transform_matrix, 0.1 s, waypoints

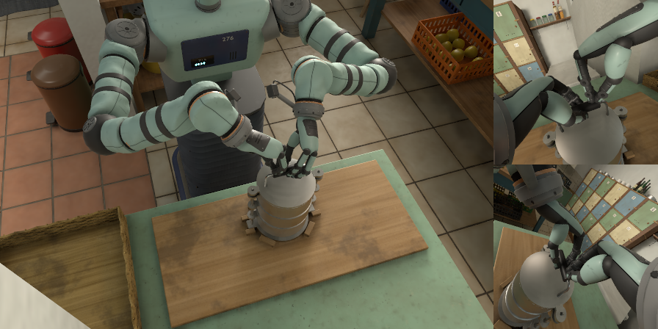R 584 19 1076, 6 23 -97, 66 72 20, 0, tips 13 34 104, 18 42 105, 4 41 105. L 588 50 1058, 23 -51 -83, -97 -13 -19, 12, tips 13 -24 104, 17 -49 106, 4 -50 105. Base. Camera 1018 -171 1752, -55 16 -82, 28 96 0
right matrix: -0.747 0.662 0.056 0.584 0.656 0.721 0.225 0.019 0.109 0.205 -0.973 1.076; gripper: 0.000; thumb: 0.013 0.034 0.104; index: 0.018 0.042 0.105; middle: 0.004 0.041 0.105
left matrix: 0.008 -0.972 0.233 0.588 -0.851 -0.130 -0.510 0.050 0.526 -0.194 -0.828 1.058; gripper: 0.012; thumb: 0.013 -0.024 0.104; index: 0.017 -0.049 0.106; middle: 0.004 -0.050 0.105
base: 0.000 0.000 0.000

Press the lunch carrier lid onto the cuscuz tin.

right matrix: -0.747 0.662 0.061 0.584 0.657 0.719 0.226 0.019 0.106 0.209 -0.972 1.059; thumb: 0.015 0.052 0.098; index: 0.017 0.030 0.100; middle: 0.004 0.036 0.102
left matrix: 0.010 -0.970 0.245 0.588 -0.851 -0.136 -0.507 0.050 0.525 -0.204 -0.827 1.058; gripper: 0.000; thumb: 0.015 -0.038 0.100; index: 0.017 -0.038 0.102; middle: 0.003 -0.046 0.104
